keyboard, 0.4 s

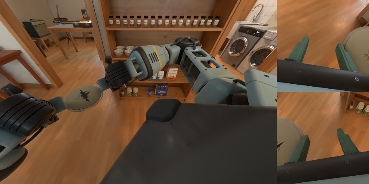R -161 312 382, -47 67 57, 77 -1 64, 60. L -347 314 221, -51 68 53, 73 2 69, 59. Base. Head -54 44. Camera 455, 0 69 72, 100 0 0

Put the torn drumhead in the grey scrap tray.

R> z3 L> z3 B 16 -8 1.2
